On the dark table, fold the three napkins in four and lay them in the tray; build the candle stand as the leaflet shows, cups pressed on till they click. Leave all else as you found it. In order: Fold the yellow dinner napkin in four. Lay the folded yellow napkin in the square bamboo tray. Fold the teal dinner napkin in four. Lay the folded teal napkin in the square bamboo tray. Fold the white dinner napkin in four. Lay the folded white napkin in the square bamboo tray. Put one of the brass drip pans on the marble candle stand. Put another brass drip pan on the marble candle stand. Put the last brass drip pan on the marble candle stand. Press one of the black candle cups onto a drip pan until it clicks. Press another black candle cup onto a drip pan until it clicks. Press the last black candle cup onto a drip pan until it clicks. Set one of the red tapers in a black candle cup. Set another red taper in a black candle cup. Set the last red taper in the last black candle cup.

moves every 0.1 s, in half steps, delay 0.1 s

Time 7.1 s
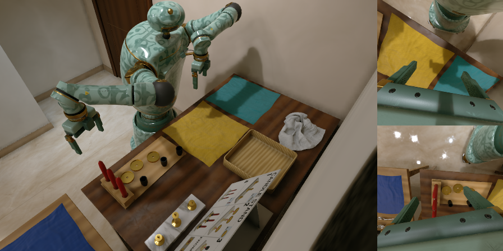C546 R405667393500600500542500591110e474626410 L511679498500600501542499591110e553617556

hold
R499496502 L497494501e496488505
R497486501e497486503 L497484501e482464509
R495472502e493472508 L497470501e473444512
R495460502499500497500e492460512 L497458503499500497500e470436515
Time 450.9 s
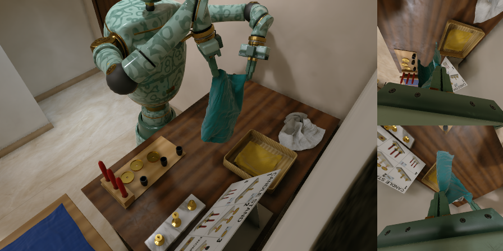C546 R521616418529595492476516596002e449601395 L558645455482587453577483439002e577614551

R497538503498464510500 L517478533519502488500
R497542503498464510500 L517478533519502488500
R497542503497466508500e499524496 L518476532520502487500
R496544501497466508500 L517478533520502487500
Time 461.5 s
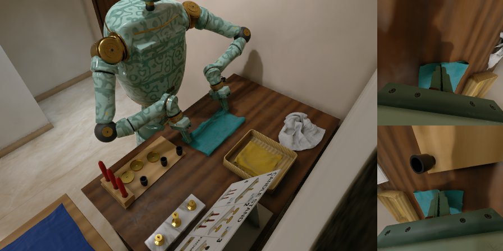C546 R497720434541586470437551559002e414674411 L546720489537586466564450442002e570649560

R494512505492500494500 L494512505493500493500
R496508504495500494500 L496510504495500494500
R496506501496500496500 L497506503496500496500
hold
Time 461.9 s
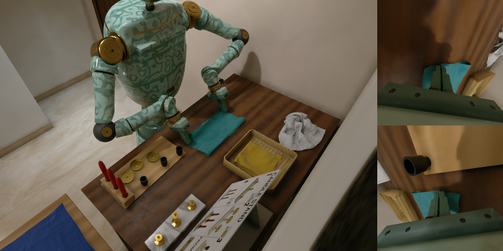C546 R496723435544583466439556556002e412676413 L545723490540583462562445444002e568652561

R499500501
hold
hold
R500496500500500500510 L500496500500500500510
R500492500500500500520 L500492500499500499520
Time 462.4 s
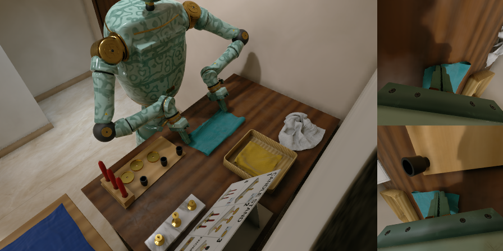C546 R496723435545582465439556556002e411676413 L544723490541583462561444444002e568652562

R499488501 L500488503e503494497
R496488504 L496488504
R493480507501500501500 L493480507503500503500
R490472509505498506504 L490470509505498506504
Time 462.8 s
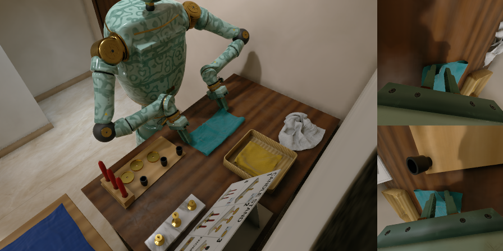C546 R495720435545583466439556556022e411676413 L544720491541583462561444444022e569651561

R491460508505494512500 L491458508508494512500
R498450504505488517500 L493450504508486517500
R506448500506482522500 L497450500506480522500
R510452496505478523505 L499454499505478523505
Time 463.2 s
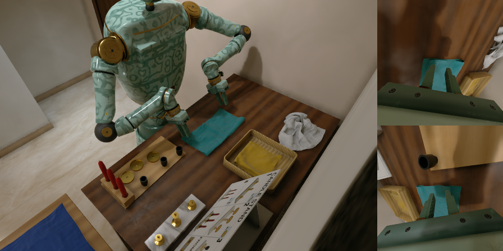C546 R494711437538588472430548554026e413675412 L542711492535588469570453446026e570647562

R512458495505476523500 L497460497505476523500
R513462494503476521500 L496464496506476522500
R515464492503474519500 L497468494505474517500
R516466494504472516503 L499470496504472516503e509472483
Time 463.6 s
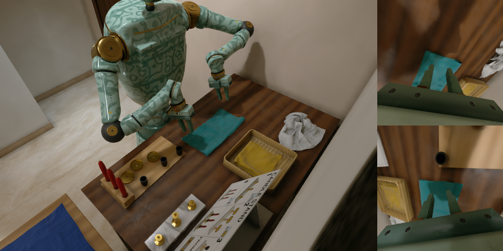C546 R497702435527594480415534541031e423670407 L542702491525594478585468459031e573641560

R516470494504472516500 L496472496504470516500
R516472494504472516500 L495474494504470516500
R519474491504472516500 L495476494504472516500
R520476490502472514504 L496480496505472514504
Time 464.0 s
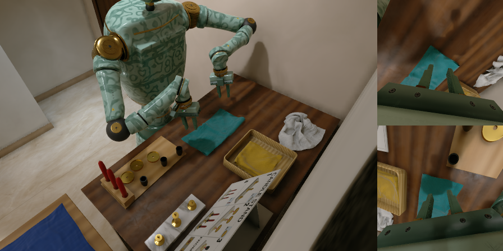C546 R500696434519597487405522522034e430663403 L541697490517597485595480478034e574636557

R522480491502472514500 L496482493504472513500
R519486491502474514500 L496486493502474511500
R513490494501482510500 L496492496501480510500
R509494495500488506500 L496496498501488507500
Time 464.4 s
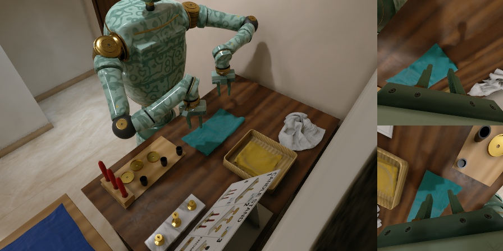C546 R505692431510599491401511503038e438658401 L541694489511599491599489497038e575632554

R504496499
hold
L500500500500500500500
hold
R501500501 L497500500500498500500
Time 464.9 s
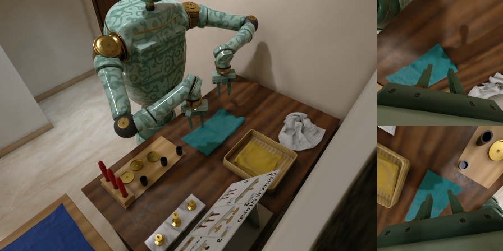C546 R506692431509599491400509499038e440656401 L540693489509599492600491501038e575632554

R510500502501494501500 L492498494501494501500
R521502505501488501500 L486500488501490501500
R539504507501478501500 L477504478500480503500
R556508511501470504500 L466506469501470504500
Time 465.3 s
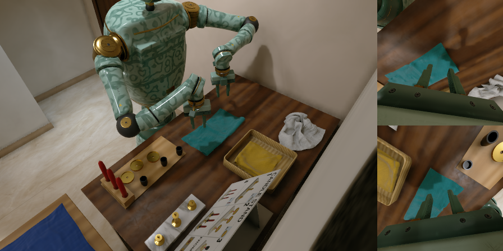C546 R509692432508599493401508493038e442657402 L538694487508599493599492507038e575632551

R562512514503466506500e555518542 L462510464503466506500
R562516517503464506500 L462516464501464507500
R557522518501462504500 L461520466500464506500
R556526520501462504500 L462524467500464506500
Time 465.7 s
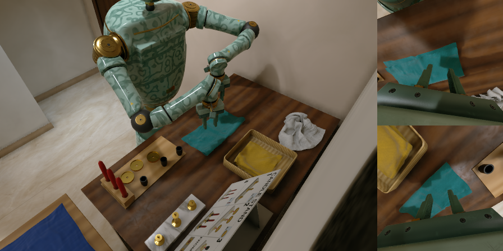C546 R522695435505600496406503467038e453660410 L530697479505600496594496533038e574633538

R551530521503462503500 L465528467501464507500
R547532522503462503500 L465532467503464506500
R543542523501466501500 L466538469501466504500
R540554526501468501500 L467548470500468503500
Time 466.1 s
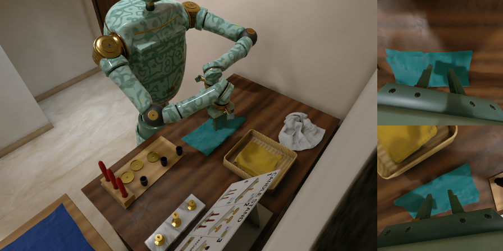C546 R533702439501600499418500442038e463663421 L523703472502600499582499557038e570636527

R534568526500470500500 L469562474500470503500
R532574523500474500500 L474570478500472503500
R522560518500482500500 L480558483499480501500
R514538512500488497500 L488538490500488500500
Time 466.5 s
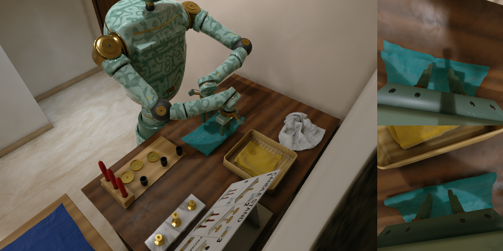C546 R541716444499600500432499427038e469665432 L516717466500600500568500574038e563645520

R505520506500494497500 L494516497500494500500
L497504500
hold
hold
R499508499 L501508501
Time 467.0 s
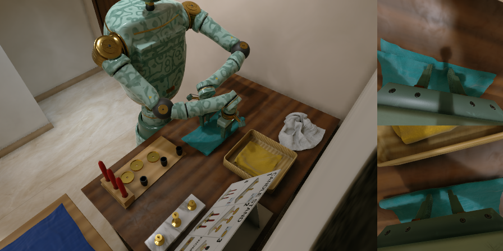C546 R542720445500600500435500424038e470666434 L515720465500600500565500576038e561648519

R499518501 L501518501
R499520501 L501520501e494520508
R500518500 L500518503
R500514500 L501514501
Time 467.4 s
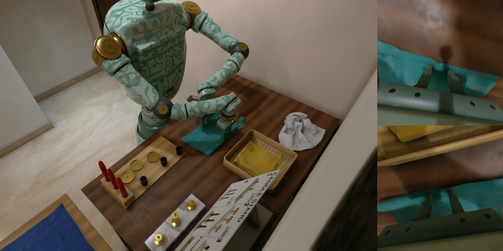C546 R542723445500600500435500424038e470667435 L515723466500600500565500576038e560651520

R499510501 L499510501
L500506500
hold
R499508501501500501495 L500506500500500500495
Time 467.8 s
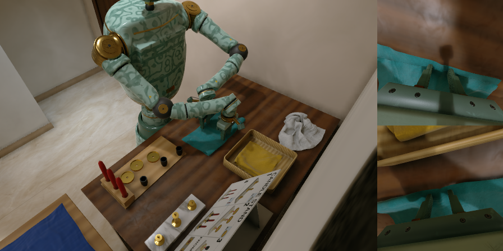C546 R542724445500600499435500424038e470667436 L516725466500600500565500576038e560652521

hold
hold
hold
R497508500501500499496 L501506501500500500496
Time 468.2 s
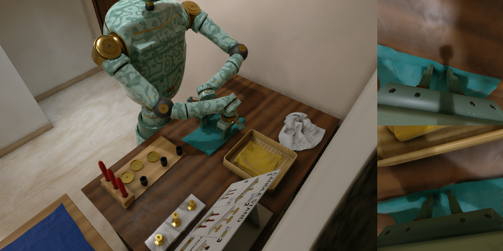C546 R542724445500600499435499424033e470666436 L515725466500600499565501576033e560652521

hold
hold
R500508500 L500506500503500500500
R500508500501500501495 L500506500503500500495
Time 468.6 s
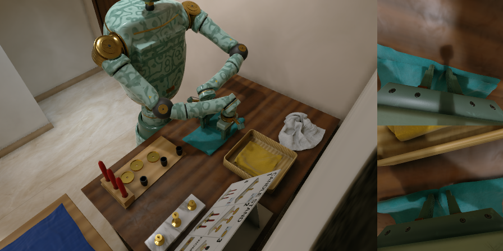C546 R542724445501600499435500424029e470667435 L515725466500600499565501576029e560652521

hold
L503506503500500500500
hold
R497508500501500499495 L501506501500500500496
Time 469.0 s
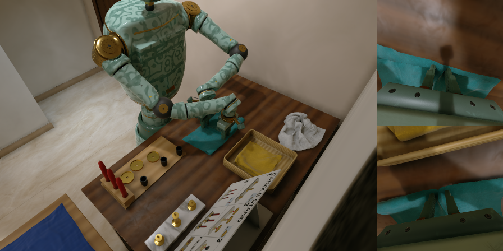C546 R542724445500600499435500424025e470666436 L515725465500600500565501576024e560652521

hold
hold
R499508501501502501500
R499508501501502501496 L500506503501500499495
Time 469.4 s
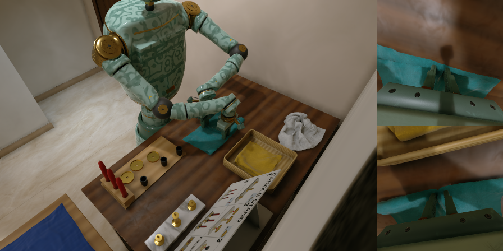C546 R542724445501600499435500424020e470667435 L515725465500600499565501576021e560652521

hold
hold
hold
R500508500501500501495 L501506501501500501495
hold
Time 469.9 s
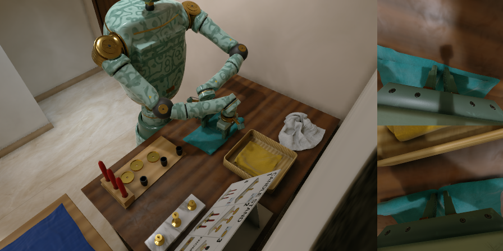C546 R542724445501600499435500424017e470667435 L515725465500600499565500576016e560652520

hold
hold
R497508500501500499496 L500506503501500499497
hold
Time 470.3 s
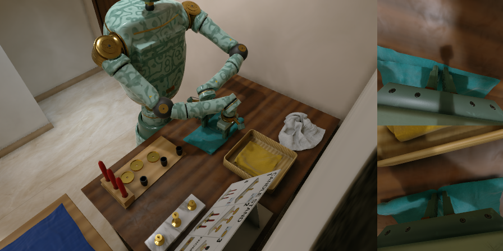C546 R542724445500600499435500424012e470666436 L515725465499600500565501576012e560652521

hold
hold
R499508501501500501495 L501506501500500500495
hold
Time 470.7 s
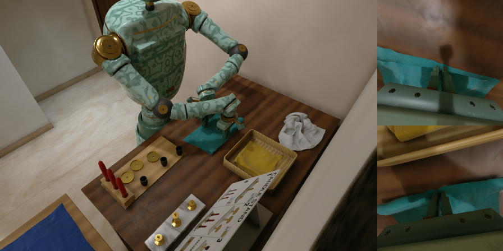C546 R542724445501600500435500424008e470667435 L515725465500600500565500576008e560652520

hold
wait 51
L501502501
L501498501501500501512
L500496500
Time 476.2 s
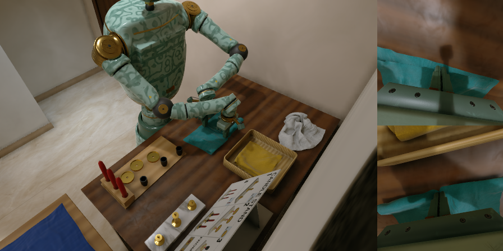C546 R542724445501600500435500424002e470667435 L516725466500600500565500576007e560652521

L500496500499500499512
L499494501495500494500
L499494501491500490512
hold
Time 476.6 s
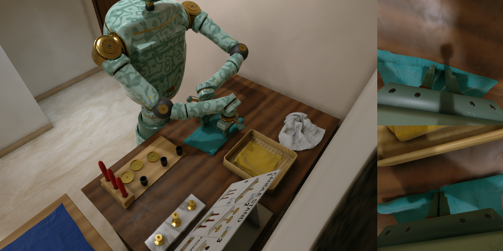C546 R542724445501600500435500424002e470667435 L515724466502600497565501576038e560652521

L497498500497500497500
L497500500
L500502500
hold
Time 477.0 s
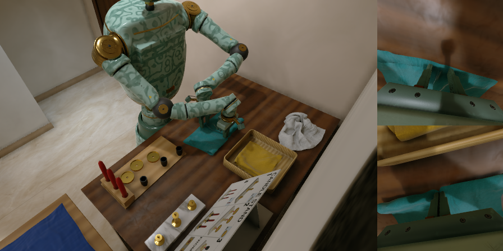C546 R542724445501600500435500424002e470667435 L515724466505600495565501576038e560652521

hold
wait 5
L500504500
L499508501
L499510501
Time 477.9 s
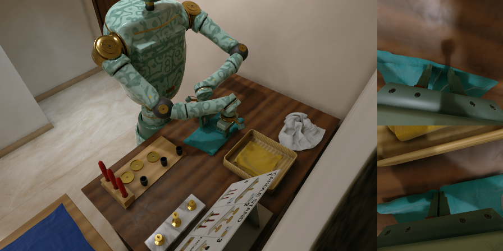C546 R542724445501600500435500424002e470667435 L515724466505600495565501576038e560652521

L500508500
L501508501500500500495
hold
hold
